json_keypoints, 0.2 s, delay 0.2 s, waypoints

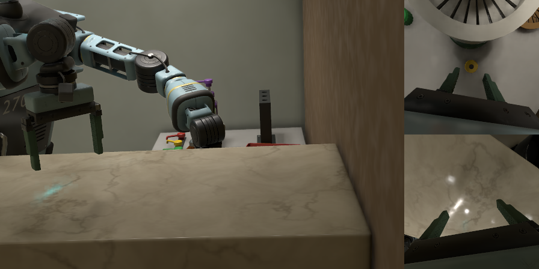R 551 -420 359, 0 1 -100, -50 -86 0, 110. L 586 96 66, -11 21 -97, 87 50 1, 54. Base. Camera 1243 -1279 705, -42 86 -29, 91 42 -7
{"right": {"points": [551.5, -420.7, 479.4, 583.9, -363.8, 359.6, 518.5, -476.1, 359.1]}, "left": {"points": [598.9, 70.8, 182.7, 617.7, 115.0, 66.6, 553.3, 77.8, 65.8]}, "base": [0.0, 0.0, 0.000]}

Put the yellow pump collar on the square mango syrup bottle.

{"right": {"points": [550.6, -421.0, 479.0, 582.7, -363.4, 359.6, 518.7, -476.5, 358.5]}, "left": {"points": [597.1, 72.1, 176.0, 616.1, 116.1, 59.9, 551.6, 79.2, 59.2]}, "base": [-0.2, -0.1, 0.000]}
